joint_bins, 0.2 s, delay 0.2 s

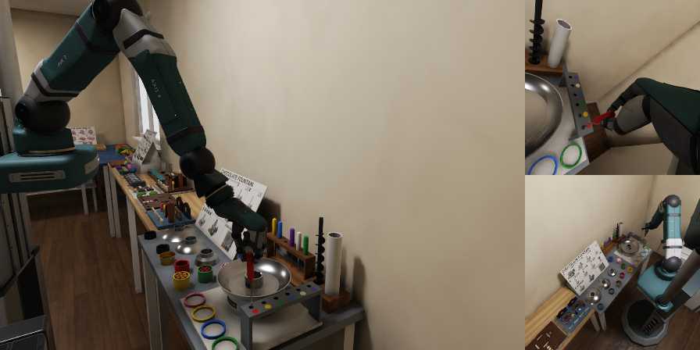R joints 39 47 110 -13 0, 505 -346 234, 0 0 -100, 77 -64 0, 3, tips 16 34 124, 16 60 125, 7 45 63. Torso joints 842. Base. Camera 325 -962 564, 31 92 -22, 95 -32 0

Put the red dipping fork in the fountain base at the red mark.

128 142 121 123 126 0 128 128 128 128 128 128 128 128 128 128 128 128 128
